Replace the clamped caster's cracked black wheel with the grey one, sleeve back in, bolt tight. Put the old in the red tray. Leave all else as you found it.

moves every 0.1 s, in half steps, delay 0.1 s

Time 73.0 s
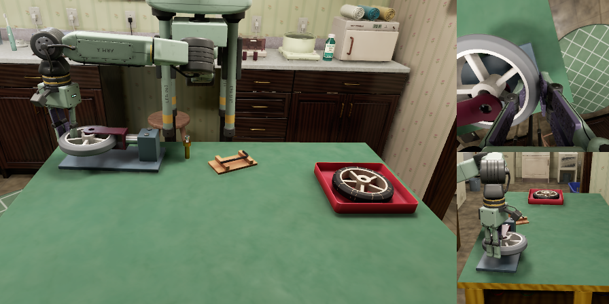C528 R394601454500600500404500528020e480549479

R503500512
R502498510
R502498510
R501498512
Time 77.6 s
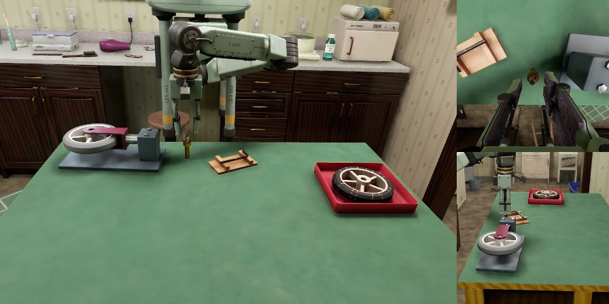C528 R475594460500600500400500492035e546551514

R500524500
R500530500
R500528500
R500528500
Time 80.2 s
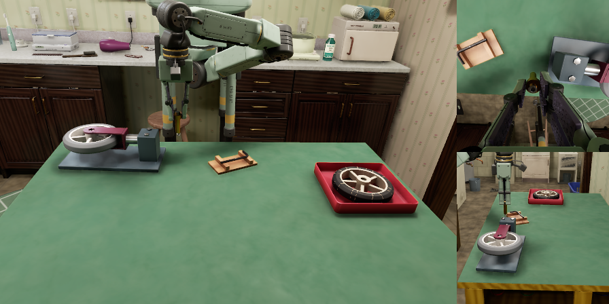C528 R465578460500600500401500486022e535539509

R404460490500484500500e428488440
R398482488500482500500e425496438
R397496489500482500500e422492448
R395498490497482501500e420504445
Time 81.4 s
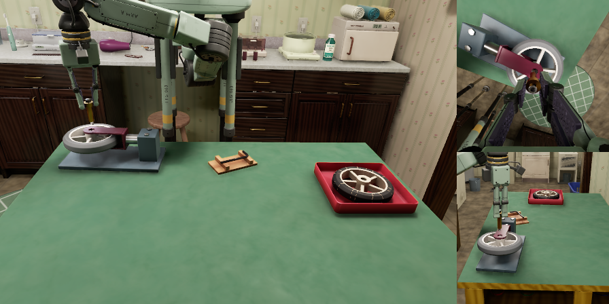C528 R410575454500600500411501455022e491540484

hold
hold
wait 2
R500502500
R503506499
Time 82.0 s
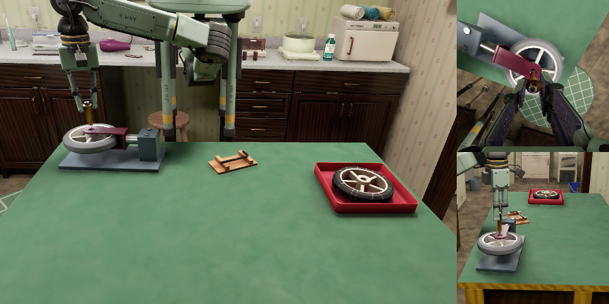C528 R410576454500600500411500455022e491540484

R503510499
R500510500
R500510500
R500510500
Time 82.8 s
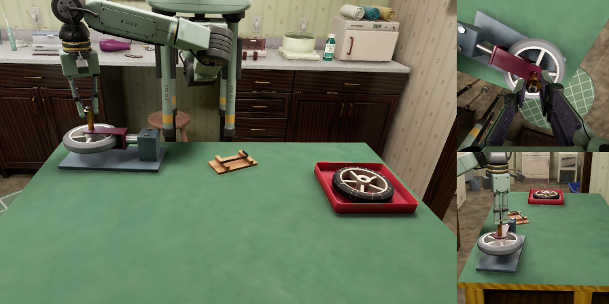C528 R410580454500600500411500455022e492542483

R500510500
R500510500
R500506500
hold
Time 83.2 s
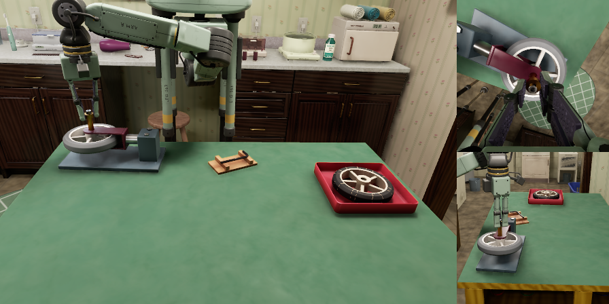C528 R410582454500600500411500455022e493543482

hold
R502514501
R502528501
R500532500
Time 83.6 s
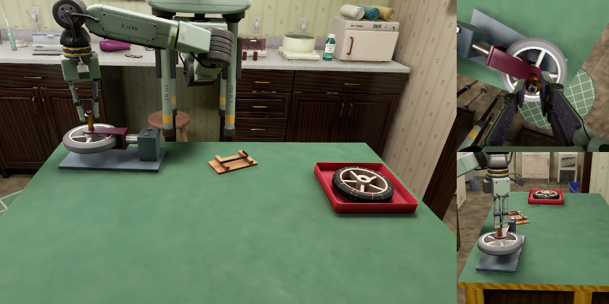C528 R410584454500600500411500455022e494544482

R500530500
R500522500
R500516500500498500514
R500508500
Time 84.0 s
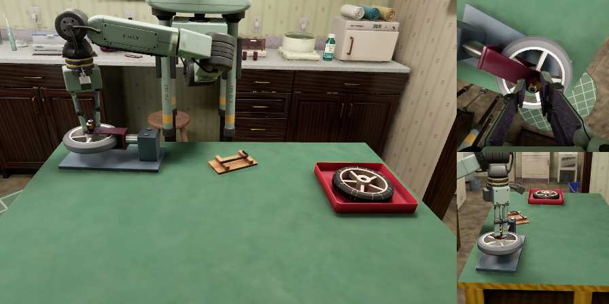C528 R410590454500600500411500455022e494546481

hold
hold
hold
hold
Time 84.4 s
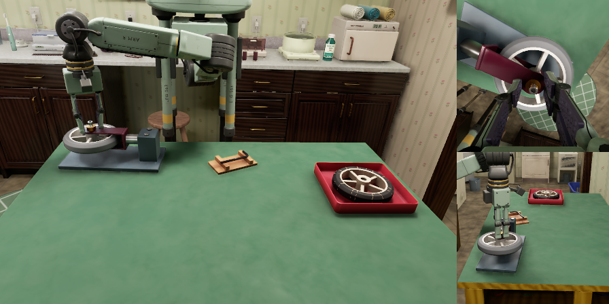C528 R410591454500600500411500454036e494546481

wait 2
R500478500
R504454500500498500479
R531444499503486503500
R563452497507472503500
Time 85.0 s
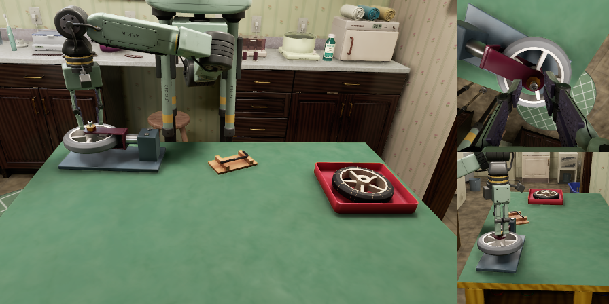C528 R410586454500600500411500454036e494544482

R590476494513460506500
R604500494515454505500e587514526
R615514492518450504500
R614514494519450502500
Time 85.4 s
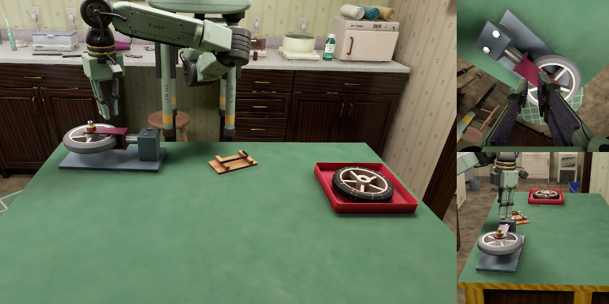C528 R427580453496600507426502432015e508543487

R614512494520450500500
R613512493521450498500
R611516492519452497500
R611520492519452496500
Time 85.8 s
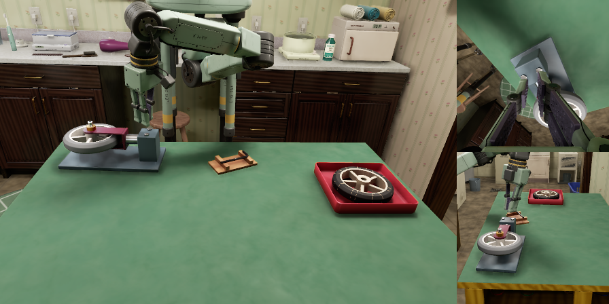C528 R451583452490598518455512411015e525546495

R608524493521454496500e550520535
R610530494522452495500e546522534
R608536493523454493500
R607536495522456490500
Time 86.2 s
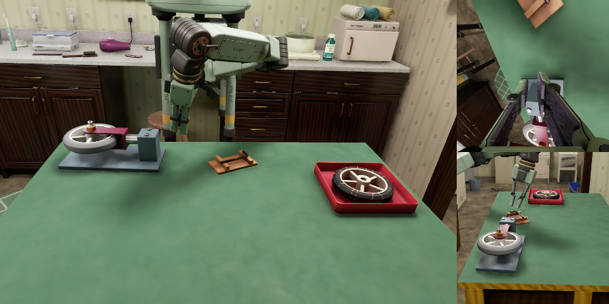C528 R477589450483594530493529404015e539551505

R605538494522456490500
R605536494522458490500
R604538494523460488500
R595540494523462488500e504498506
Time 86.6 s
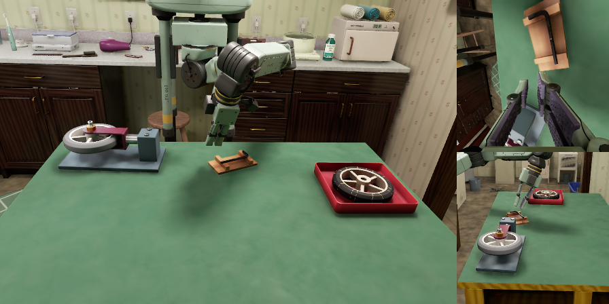C528 R497596449479590538521542412015e543553509

R565546496515474491500e501496503
R534544498507486494500e504508500
R512530499
hold
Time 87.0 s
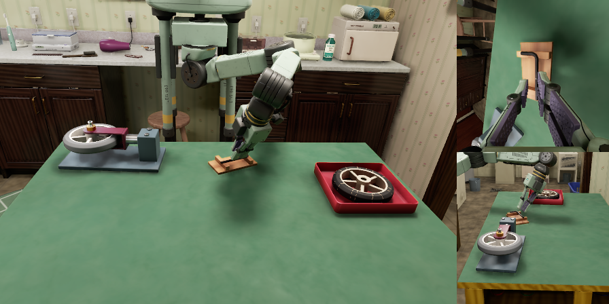C528 R511605448476586544541550424015e544554510

hold
hold
R500500500
hold
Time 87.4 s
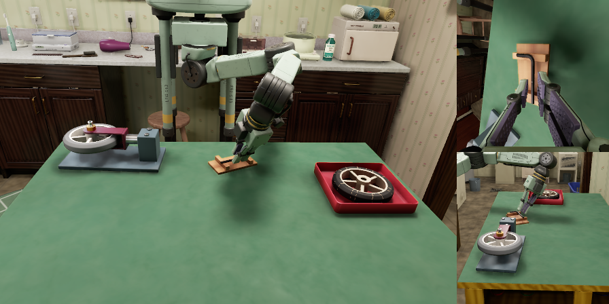C528 R512607448476587544541550424015e544555510

hold
R498510505
R493518510
R492522512
R493520510
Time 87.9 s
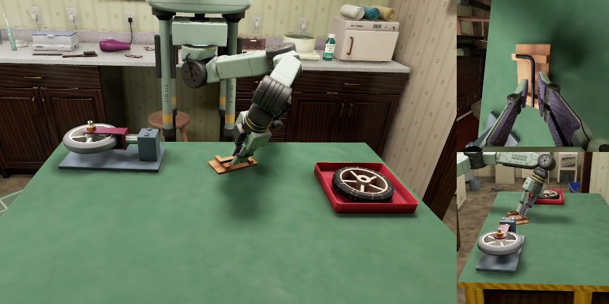C528 R511610449476587544541550424015e546556511

R497514507
hold
hold
R501500498500500500485
hold
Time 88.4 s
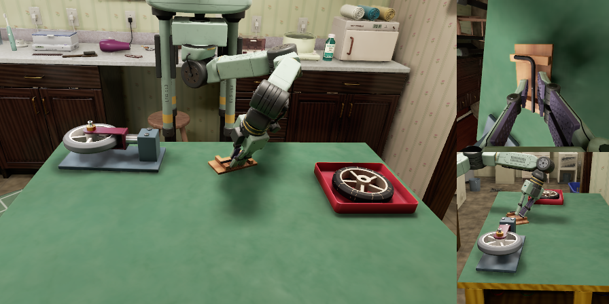C528 R511611450476587544541550424015e546556511

R500500500
hold
hold
hold
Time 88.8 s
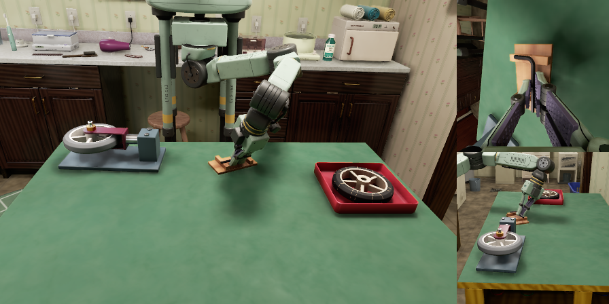C528 R511612450476587544541550424006e546556511

hold
hold
R500478500
R496454500499502502500
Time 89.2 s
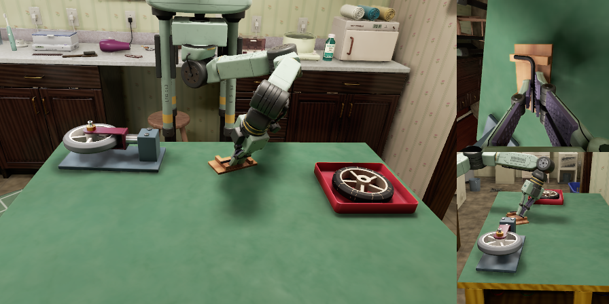C528 R511611450476587544541550424005e546556511

R475432502491508509500
R451426507484514517500
R427432511475520526500
R411442513468526532500
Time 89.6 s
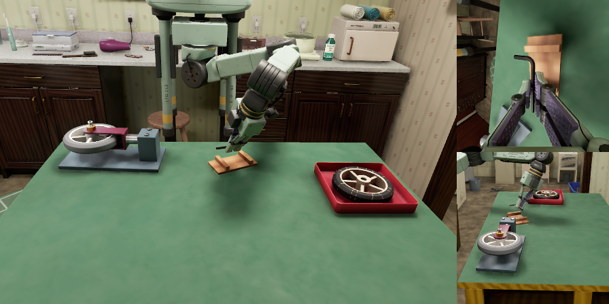C528 R506599451473588540534547419005e546551513

R406450511466528533500
R403450512461528533500
R403454512460528530500e519522517
R402456513458528530500e516528509
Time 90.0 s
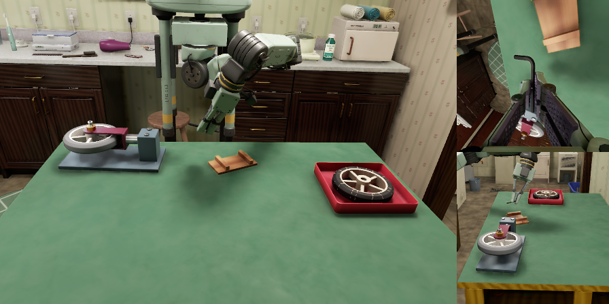C528 R484587454458588522505526404005e550552520

R398464514455528528500e513528506
R394472512451528526500e511532500
R391480513448528523500e509536495
R393486514447528520500
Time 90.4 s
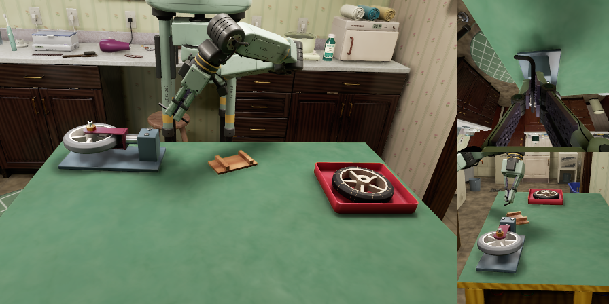C528 R465580456446584505485496401005e552556520

R391488513444528519500
R390488512441526515500
R391488513440524511500
R391490513441522509500e483504470
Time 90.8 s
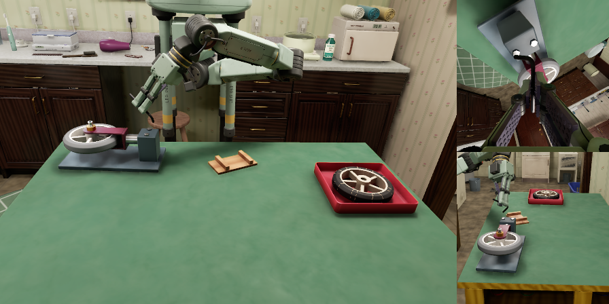C528 R443577459436575485469457415005e552561518

R394488512440520506500
R391488513438520505500
R395492515440518502500
R407498513445514500500
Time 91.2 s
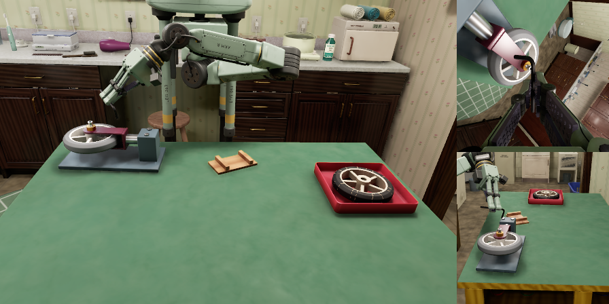C528 R417574463428560464460422452005e545555510

R434514510461510500500
R466530507479504502500
R490524502493502501500
R498510499
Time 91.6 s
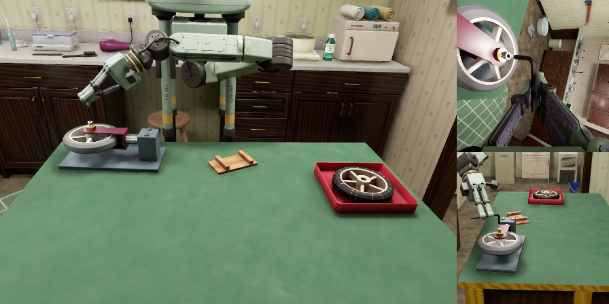C528 R406577464426550455458414473005e540551507

hold
hold
hold
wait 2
R498504499
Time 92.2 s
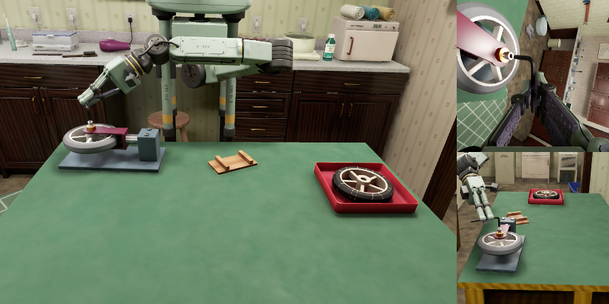C528 R406578464426550455457413474005e540552506

R499508497500498500500
R501510498
R501508498
R500506500
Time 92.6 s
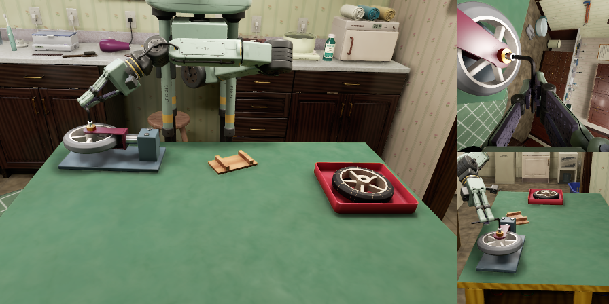C528 R406580464426550454458413474005e540552506

R500506500
R500506500
R500506500
R500504500
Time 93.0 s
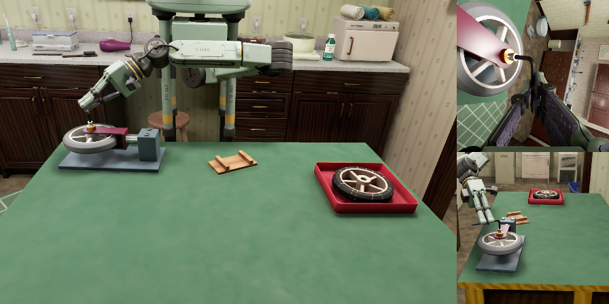C528 R406581464426550454458413474005e540553505

R500504500
hold
hold
R500502500500500500540
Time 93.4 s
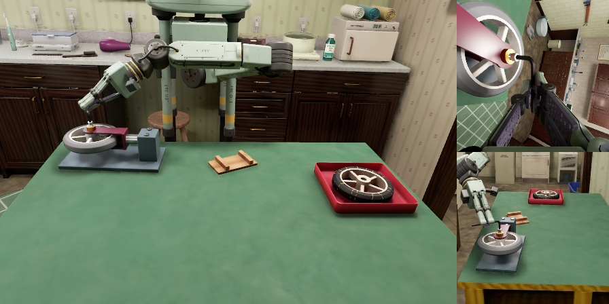C528 R406582464426550454458413474005e540554505

R500502500500500500540
R500502500500500500540
R500500500500500500540
R500500500500500500540
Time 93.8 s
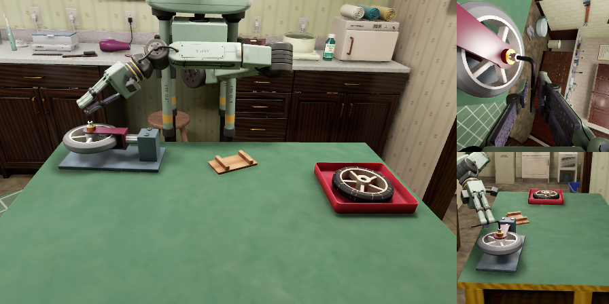C528 R406582464426550454458413474024e540554505

R500500500500500500540
R500500500500500500537
hold
hold
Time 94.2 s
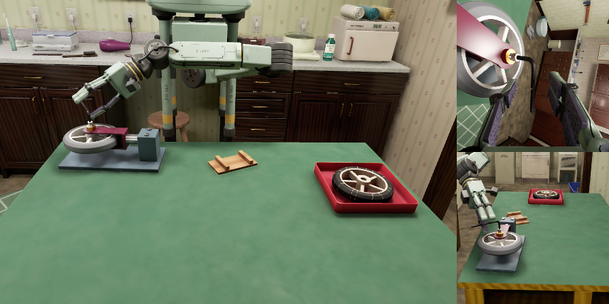C528 R406582464426550454458413474056e540554505

hold
hold
hold
R498500499503500497500
